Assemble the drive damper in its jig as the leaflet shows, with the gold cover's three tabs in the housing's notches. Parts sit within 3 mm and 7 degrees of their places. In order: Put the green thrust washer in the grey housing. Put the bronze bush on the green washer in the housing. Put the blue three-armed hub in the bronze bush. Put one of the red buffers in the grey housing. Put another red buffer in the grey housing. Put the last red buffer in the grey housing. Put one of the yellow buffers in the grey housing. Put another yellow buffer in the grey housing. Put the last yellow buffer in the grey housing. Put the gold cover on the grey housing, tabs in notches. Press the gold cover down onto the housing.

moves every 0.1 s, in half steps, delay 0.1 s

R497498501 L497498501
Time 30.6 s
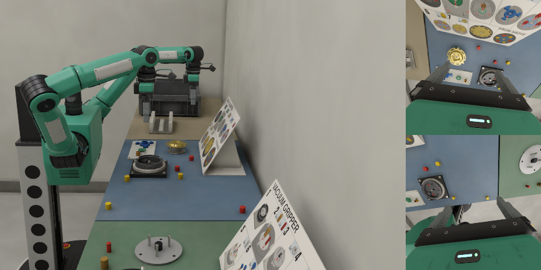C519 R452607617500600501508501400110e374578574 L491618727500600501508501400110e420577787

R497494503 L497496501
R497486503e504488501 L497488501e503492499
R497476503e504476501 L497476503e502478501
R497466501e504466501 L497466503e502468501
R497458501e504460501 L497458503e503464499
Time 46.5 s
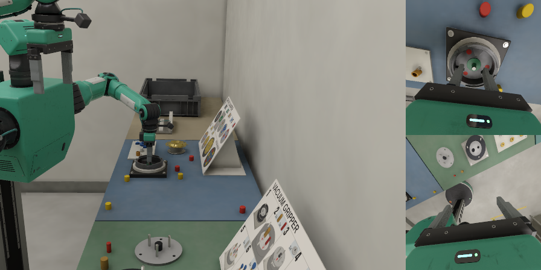C519 R416554488500600501479501402110e329525469 L446673686500600500506500400045e385605754

L462486580
L460496584500500500500
L460500584e397528492
L460500584e401528487
L460500584e409522483
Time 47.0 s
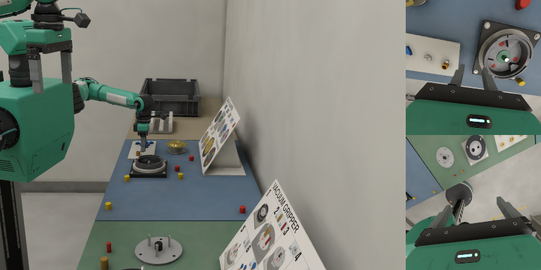C519 R416554488500600501479501402110e329525469 L435670710500600499506499400042e352614753

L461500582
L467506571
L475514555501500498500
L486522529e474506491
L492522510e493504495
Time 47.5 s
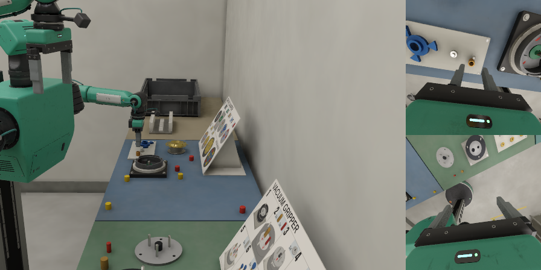C519 R416554488500600501479501402110e329526469 L428674726500600499506499400042e337616749

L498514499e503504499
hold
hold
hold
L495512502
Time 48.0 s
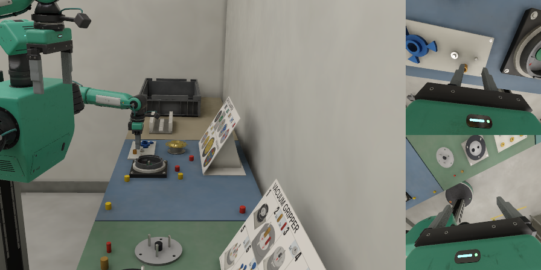C519 R416554488500600501479501402110e329525469 L428676726500600500506500400042e337616749

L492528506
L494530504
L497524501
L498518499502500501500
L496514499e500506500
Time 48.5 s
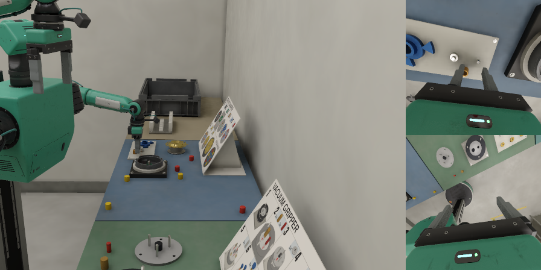C519 R416554488500600501479501402110e329525469 L427681727500600501506501400043e337615749

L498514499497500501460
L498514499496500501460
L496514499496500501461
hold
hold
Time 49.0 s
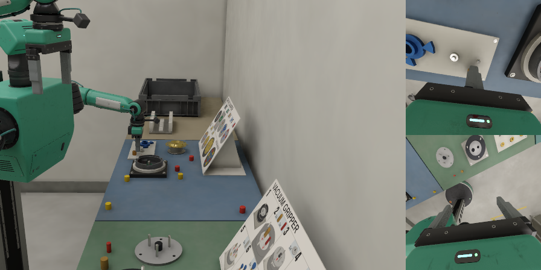C519 R415554488500600501479501402110e329525469 L427681727500600501506501400000e337616749

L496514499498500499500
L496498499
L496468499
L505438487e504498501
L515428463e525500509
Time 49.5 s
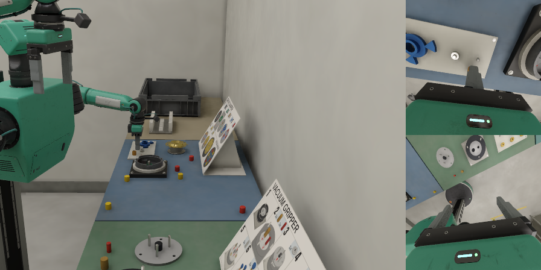C519 R416554489500600501479501402110e329525469 L427675726500600500506500400000e337616749

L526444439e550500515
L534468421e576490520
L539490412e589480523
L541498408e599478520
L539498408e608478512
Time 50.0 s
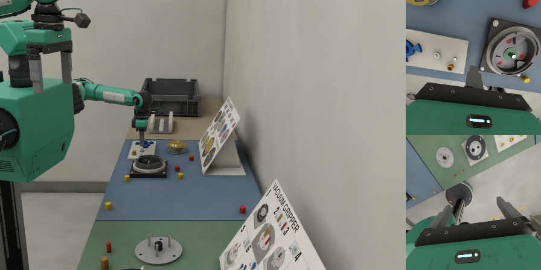C519 R416554488500600501479501402110e329525469 L437668705500600500506500400000e358612754

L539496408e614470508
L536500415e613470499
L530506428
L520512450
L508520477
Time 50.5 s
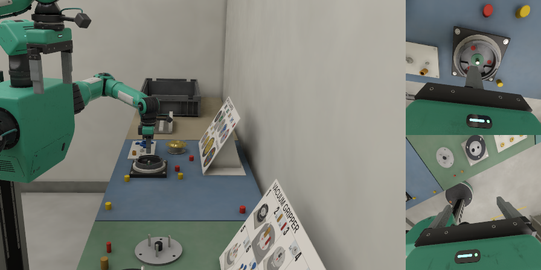C519 R416554488500600501479501402110e329526469 L446669685500600500506500400000e384605754

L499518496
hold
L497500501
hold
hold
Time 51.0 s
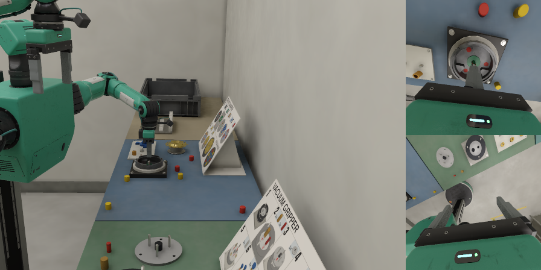C519 R416554488500600501479501402110e329526469 L446672684500600500506500400000e385605754

L486494523500500500540
L470490549500500500540
L455494573500500500534
L448498588e378532498
L446498593e375536488
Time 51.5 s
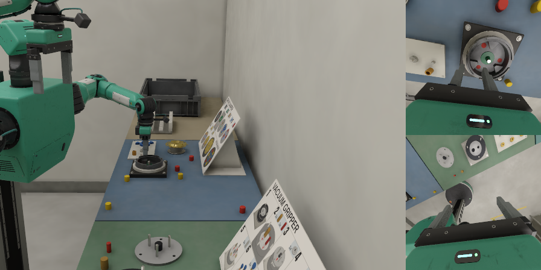C519 R416554488500600501479501402110e329526469 L438671699500600500506500400042e363610755

L449498592e381528482
L449500592e394518476
L449502590e401512474
L456506578e424506475
L466512562e443504480
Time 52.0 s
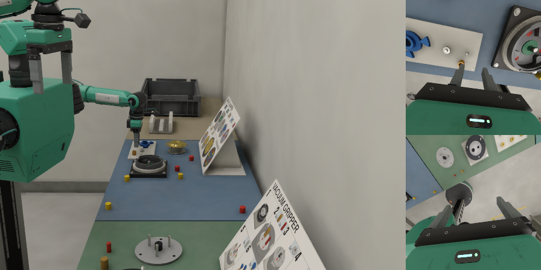C519 R416554488500600501479501402110e329525469 L425671723500600500506500400042e335615749

L479520535e468502489
L492524510e491502497
L498514499
hold
hold
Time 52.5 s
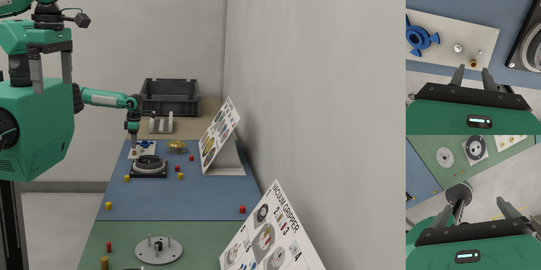C519 R416554488500600501479501402110e329525469 L423675728500600500506500400042e332616747

hold
L500514500
L500530500501500498500
L500532500
L498526499
L498516499e498508499
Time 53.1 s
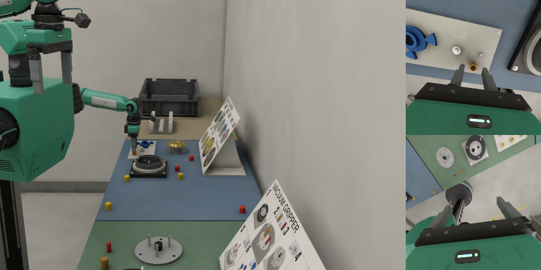C519 R416554488500600501479501402110e329525469 L423681728500600500506500400042e332615747

L498510499
hold
hold
L498498499498500499460
L498498499498500499460
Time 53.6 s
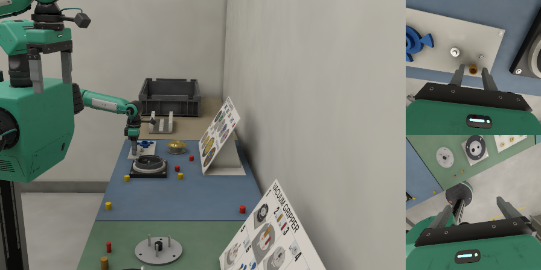C519 R416554488500600501479501402110e329525469 L423683728500600500506500400042e332616747

L498498499500500500470
hold
L498494499
L498468499
L499440496e496500499
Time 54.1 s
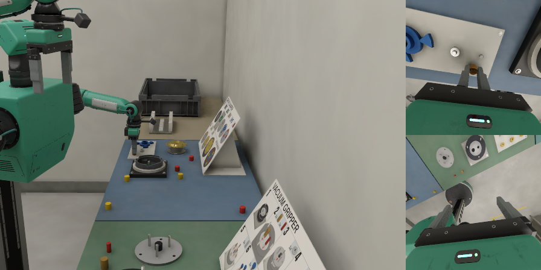C519 R416554488500600501479501402110e329525469 L423682728500600500506500400019e332616747

L511428474e519500507
L524432449e543496517
L538458428e567490526
L547482413e589488529
L549494407500500500500e607482527
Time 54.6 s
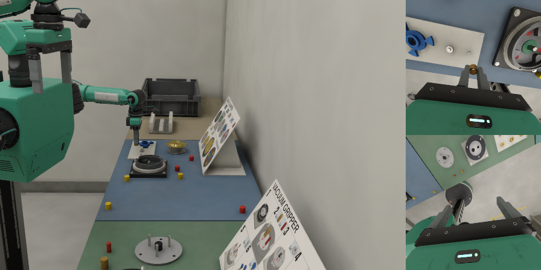C519 R416554488500600501479501402110e329525469 L429668716500600500506500400019e346614752

L549498407e615478521
L549498407e622472515
L547498408e623468507
L538502420e611472497
L531508437
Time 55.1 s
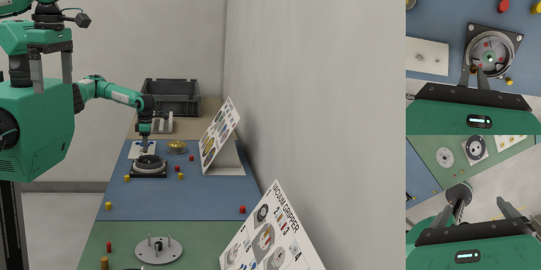C519 R416554488500600501479501402110e329525469 L443668691500600500506500400019e378607755

L516516465
L504520489
L497512501
L497502501
hold
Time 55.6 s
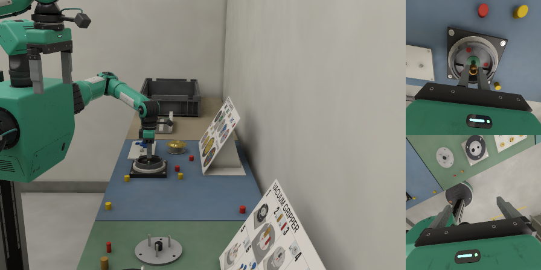C519 R416554488500600501479501402110e329525469 L446672684500600500506500400019e385605754

hold
L501502498
L501506498
L500512500
L497516501
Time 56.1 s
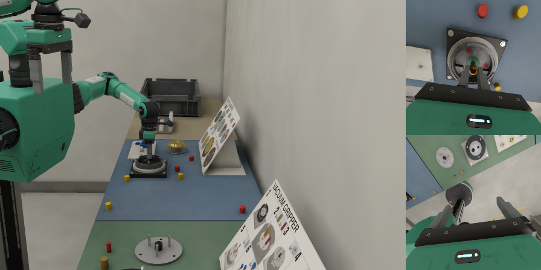C519 R416554488500600501479501402110e329525469 L447672684500600500506500400019e386604754

L497520501
L498522499
L500518500
L500512500
hold
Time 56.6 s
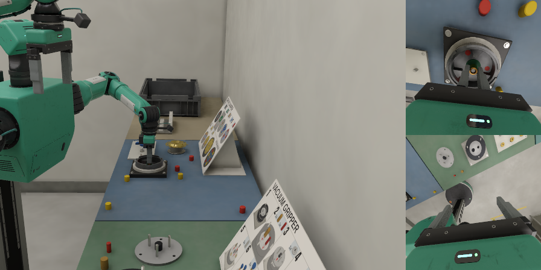C519 R416554488500600501479501402110e329525469 L446678684500600500506500400019e387604754

hold
hold
L500500500500500500510
hold
hold
L496498499
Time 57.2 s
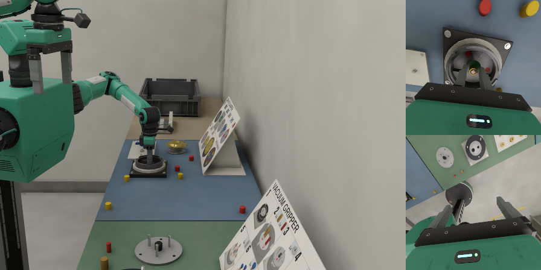C519 R416554488500600501479501402110e329525469 L447679684500600500506500400029e387604754

L496494499
L496474499
L496458505
L491460537501494498500
L484472571500488500525
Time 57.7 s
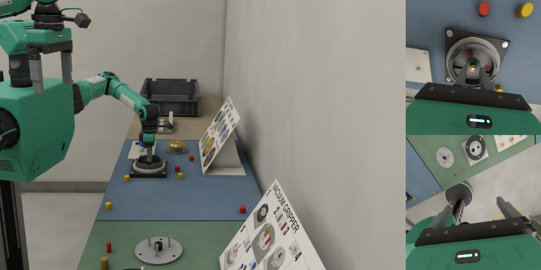C519 R416554488500600501479501402110e329525469 L446673686500600500506500400029e381605755

L477486589500486500500e403528504
L477496596500486500500e405530499
L480498595500486500500e415526494
L480500595502486501500e422522492
L478500594502486501500e434514490
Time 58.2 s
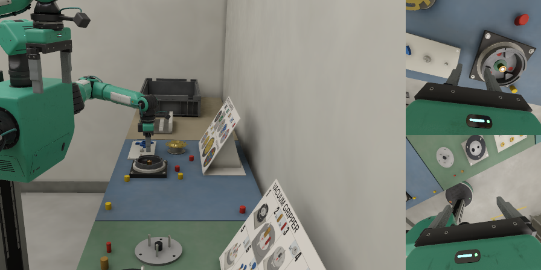C519 R416554488500600501479501402110e329525469 L441670710501600499519499402054e357612754

L477498596502486501500e438512489
L477498596500486500500e447510488
L477498596500486500500e453508488
L479498596502486501500e459506490
L480498595502486501500e469506491
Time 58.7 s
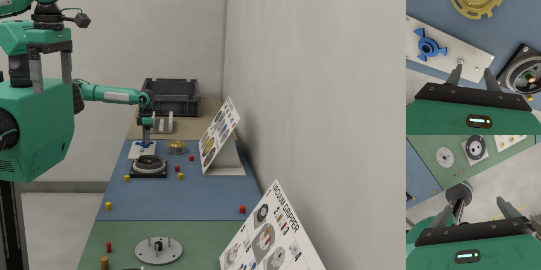C519 R416554488500600501479501402110e329525469 L436671734500600499531499405054e344615751

L479498596502486501500e473504493
L478500592503486499500e481502493
L480506580503486499500e487502495
L484512564500488500500e492502497
L490518535500492500500e498500499
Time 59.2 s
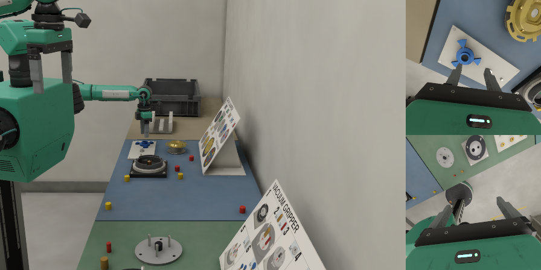C519 R416554488500600501479501402110e329525469 L431671760500600500543500410054e338616749

L497522509e500500500
Le500502500
L499502497
hold
hold
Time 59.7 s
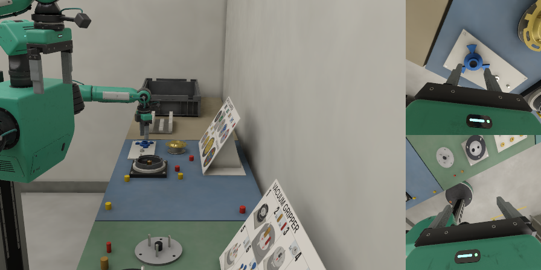C519 R416554488500600501479501402110e329526469 L430675764500600500547500411054e338616749

L500514500
L503528503
L503530503
L500526500e506508500
L497516497
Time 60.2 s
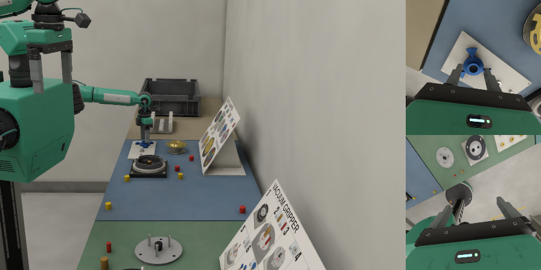C519 R416554488500600501479501402110e329526469 L431681765500600500546500411054e339616750

L496508499
L498504499
hold
hold
L498496499500500500460
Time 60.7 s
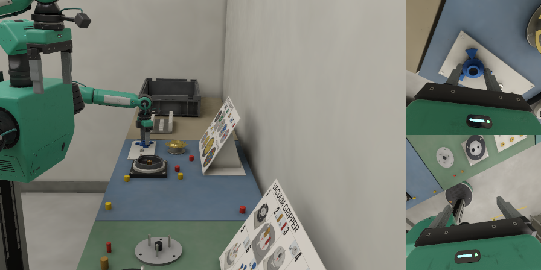C519 R416554488500600501479501402110e329525469 L431684765500600500546500411054e339617750

L496496499500500500460
L496498499500500500461
hold
L498492499
L498468499
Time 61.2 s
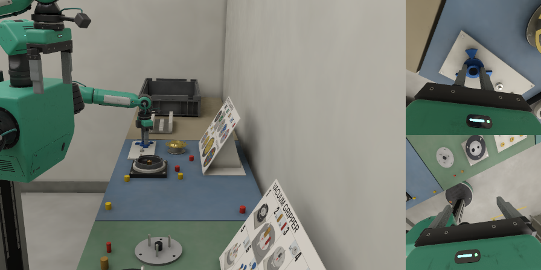C519 R416554488500600501479501402110e329525469 L431683765500600500546500411030e339617750

L500440494e498498499
L504426472500496500500e500498500
L507430445500490500500e504496501
L513454420502488501500e511498504
L517480404500490500500e515498505
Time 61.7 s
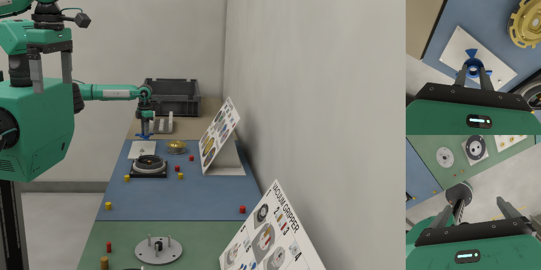C519 R416554488500600501479501402110e329525469 L432668757500600500551500414030e339616750

L519494398500490500500e521498507
L519498398500488500500e533494509
L517498398498488499500e535496510
L517498398498488499500e547494510
L518498400500490500500e553494512
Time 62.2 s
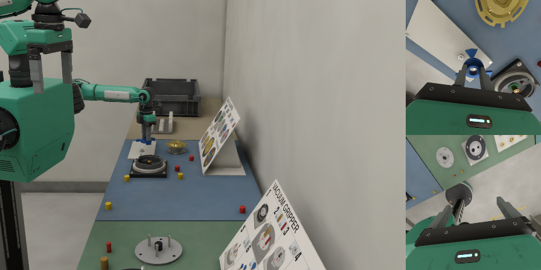C519 R416554488500600501479501402110e329525469 L438668727500600501561501420030e348615752

L519498398500490500500
L517498398498488499500
L517498398498488499500
L516498400500488500500e589482506
L517498402500488500500
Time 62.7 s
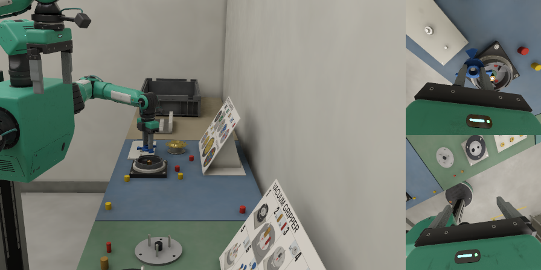C519 R416554488500600501479501402110e329525469 L443668702500600501568501427030e364610755

L516500412498490499500
L512506430498490499500
L505514461
L500520487
L498514499
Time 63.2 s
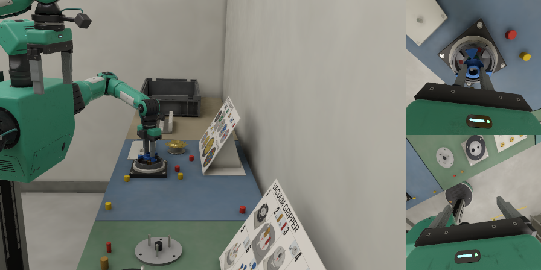C519 R416554488500600501479501402110e329525469 L446671684500600500574500432030e385604754

L497502501
hold
hold
L500500500500498500500
L501504503
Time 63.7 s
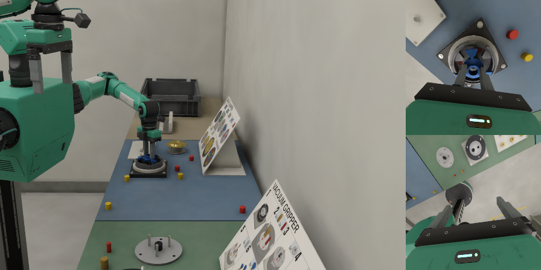C519 R416554488500600501479501402110e329525469 L446672684500600500574500432030e385604754

L499510502500498500500
L497516501
L498522499
L498522499
L498516499
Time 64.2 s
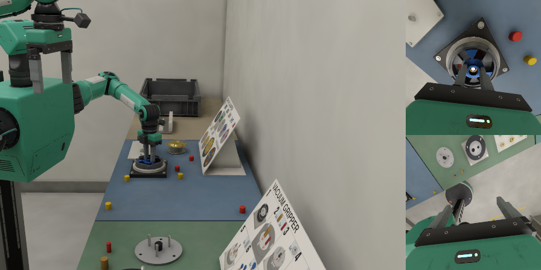C519 R416554488500600501479501402110e329525469 L446676684500600500575500433030e386604754

L498510499
L498504499
hold
hold
L498500499500500500510
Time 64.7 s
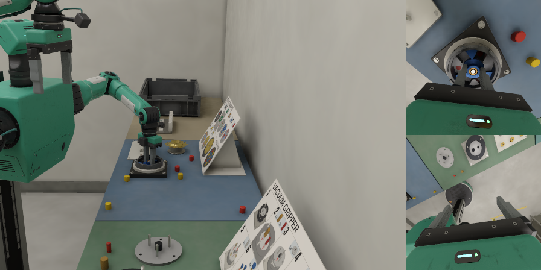C519 R416554488500600501479501402110e329525469 L446679684500600500575500433030e387604754

hold
hold
hold
L497496501
L497480501
L499458497
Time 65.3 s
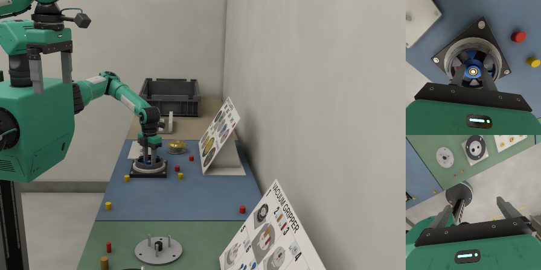C519 R416554488500600501479501402110e329525469 L446677685500600500575500433040e386604754

L523458476501504498500
L551470450502510501504
L572484434502514501500
L580494428500514500500e621464456
L576498429498514499500
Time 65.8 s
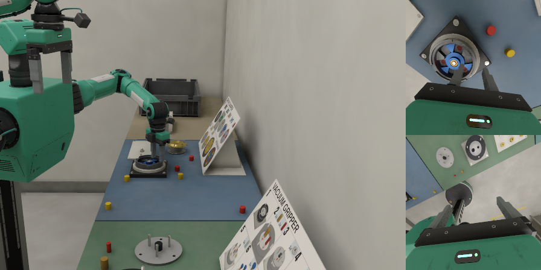C519 R416555488500600501479501402110e329525469 L460671672499600501568501427044e409598747

L576496429498514499500
L574496428500514500500
L576498429501514498500
L576498429499514497500e583482432
L578498428498514499500e582482423
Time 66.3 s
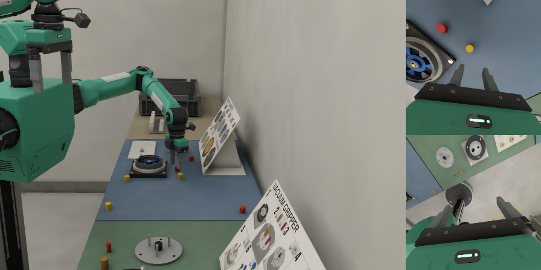C519 R416554488500600501479501402110e329526469 L481671652500600500558501419044e435592730

L576496429500514500500
L575498431501514498500
L575498431499512497500
L576498429498512499500
L575498431499514497500
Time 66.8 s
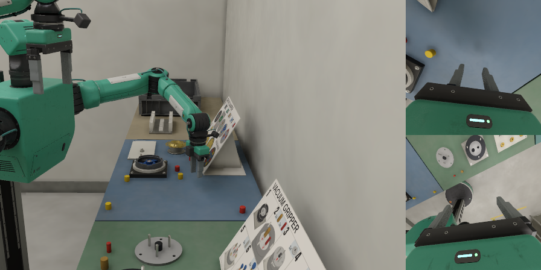C519 R416554488500600501479501402110e329526469 L503671633499600500548501412044e454591708

L577498432501514498500e548504411
L577498432501514498500e546508404
L578498430498514499500e541512402
L578498430498514499500
L577498432499514497500
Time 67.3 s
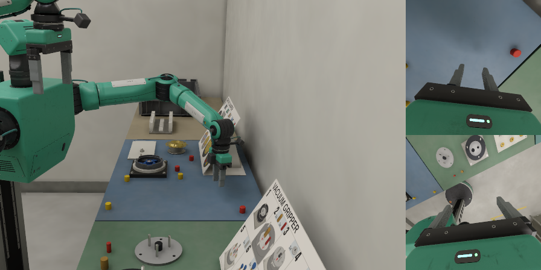C519 R416554488500600501479501402110e328526469 L524671613499600500535501406044e465594683

L577498432501514498500
L577500432501514498500
L565508440499514497500
L553518453499514497500
L532526475
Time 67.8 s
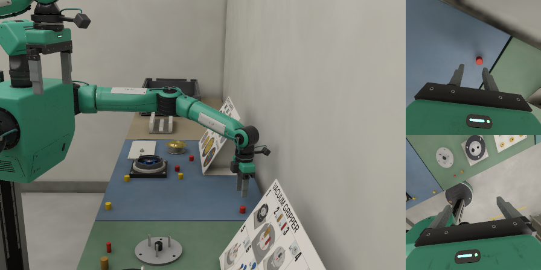C519 R416555488500600501479501402110e328526469 L543673595499600500523500403044e469602651

L510526495
L500516506501502498500
hold
hold
hold
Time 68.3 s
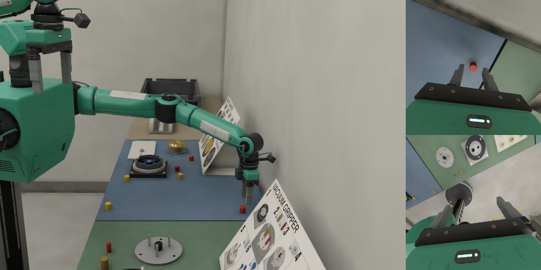C519 R416554488500600501479501402110e328526469 L544677594500600500521500402044e469605648

hold
hold
L496498505
L495498507
hold
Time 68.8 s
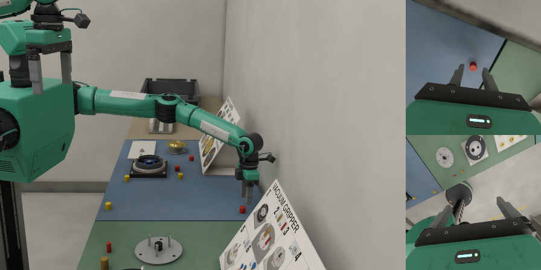C519 R416554488500600501479501402110e328526469 L544677595500600500521501402044e469605648

hold
hold
L494514498
L491530497498500499500
L492534497
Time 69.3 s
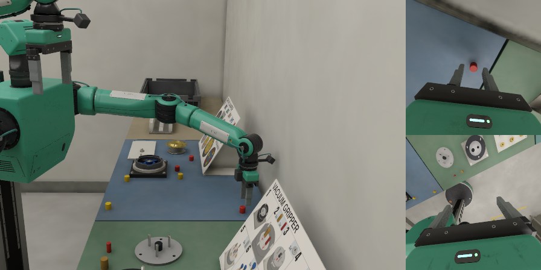C519 R416554488500600501479501402110e328526469 L543680594500600500521500402044e469607648

L497524501
L497518501
L497510503
L497502503
hold
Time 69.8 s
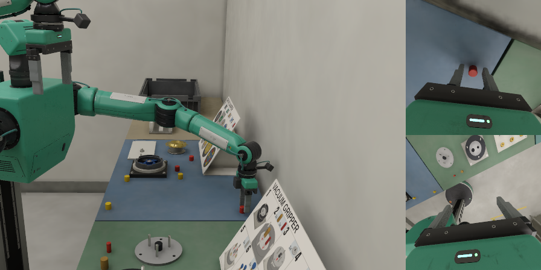C519 R416554488500600501479501402110e328526469 L543685594500600500521500402044e469609648

L497498503500500500460
L497498503500500500460
L497498501500500500460
L497498501500498500479
L497492503
L497466503
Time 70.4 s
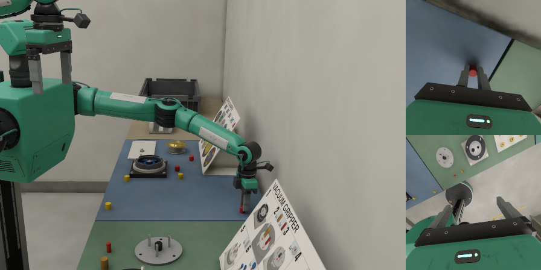C519 R416554488500600501479501402110e328526469 L543685594500600500521500402021e469609647

L496438505500502500500
L479422518500506500500
L460422535498512499500
L441444554498514499500e496448602
L426472567499514502500
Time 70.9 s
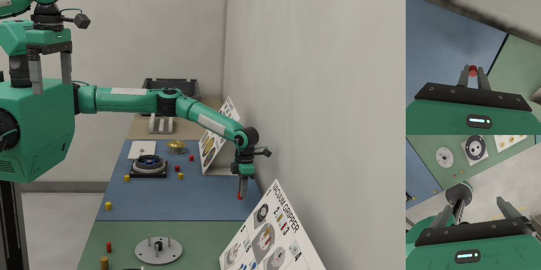C519 R416555487500600501479501402110e328526469 L539670597501600500517500401021e469599659

L419490573499514502500
L417498573499514502500
L418500571501514503500
L417500573501514503500
L417500573499514502500
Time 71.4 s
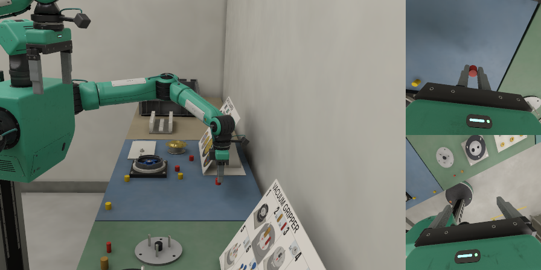C519 R416554488500600501479501402110e328525469 L517666618501600500503500400021e461591695

L417502573499514502500e454492588
L417500573502514501500
L418500571502514501500
L418500571499514502500
L417500573499514502500
